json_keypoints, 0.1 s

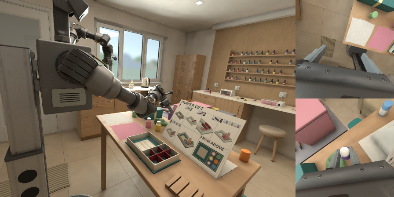R 759 -94 149, 58 -30 -76, -46 -89 0, 27. L 428 428 397, 0 0 -100, 0 -100 0, 110. Base. Camera -28 -772 466, 60 76 -22, 79 -60 8
{"right": {"points": [689.4, -58.8, 240.1, 769.6, -73.3, 148.8, 748.0, -115.5, 148.8]}, "left": {"points": [428.4, 427.9, 517.5, 428.3, 362.8, 397.5, 428.2, 492.8, 397.4]}, "base": [0.0, 0.0, 0.000]}

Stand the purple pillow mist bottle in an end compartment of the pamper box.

{"right": {"points": [655.9, -54.2, 266.4, 735.1, -69.9, 175.1, 716.7, -107.3, 175.1]}, "left": {"points": [428.2, 428.0, 517.4, 428.2, 363.0, 397.5, 428.2, 493.0, 397.4]}}
